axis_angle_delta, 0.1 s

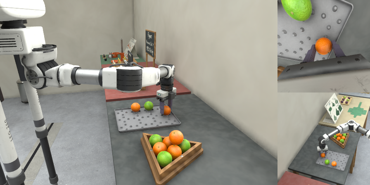R 794 136 836, 0 0 -100, 83 55 0, 53. Base. Camera 516 -804 1325, 13 92 -37, 99 -14 -2

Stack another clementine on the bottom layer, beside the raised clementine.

position: 0.0 0.0 0.5; rotation: -0.27 -0.85 -0.46 0.1; gripper: 5.0
